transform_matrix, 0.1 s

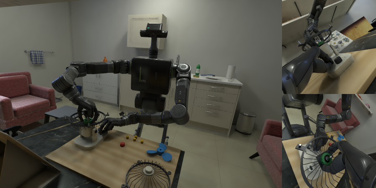R 484 -220 906, 0 0 -100, -45 89 0, 44, tips 14 16 125, 24 76 125, 6 74 126, -10 40 66, -22 40 59. L 413 -185 794, 60 -44 -67, -54 39 -75, 0, tips 15 -49 122, 24 -52 126, 6 -52 126, -10 -43 56, -22 -42 51. Base. Camera 1086 239 1267, -92 -27 -28, -30 95 6
right matrix: -0.895 -0.447 -0.003 0.484 -0.447 0.895 -0.002 -0.220 0.004 -0.001 -1.000 0.906; gripper: 0.044; thumb: 0.014 0.016 0.125; index: 0.024 0.076 0.125; middle: 0.006 0.074 0.126; ring: -0.010 0.040 0.066; little: -0.022 0.040 0.059
left matrix: -0.585 -0.540 0.605 0.413 -0.811 0.391 -0.436 -0.185 -0.001 -0.745 -0.667 0.794; gripper: 0.000; thumb: 0.015 -0.049 0.122; index: 0.024 -0.052 0.126; middle: 0.006 -0.052 0.126; ring: -0.010 -0.043 0.056; little: -0.022 -0.042 0.051
base: 0.000 0.000 0.000

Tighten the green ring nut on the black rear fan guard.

right matrix: -0.902 -0.431 -0.004 0.485 -0.431 0.902 -0.001 -0.221 0.004 0.001 -1.000 0.905; gripper: 0.027; thumb: 0.016 0.029 0.123; index: 0.024 0.070 0.124; middle: 0.006 0.070 0.124; ring: -0.010 0.040 0.063; little: -0.021 0.040 0.056
left matrix: -0.585 -0.540 0.605 0.413 -0.811 0.391 -0.435 -0.185 -0.002 -0.745 -0.667 0.794; thumb: 0.015 -0.045 0.123; index: 0.024 -0.049 0.125; middle: 0.005 -0.051 0.125; ring: -0.010 -0.042 0.056; little: -0.022 -0.041 0.051
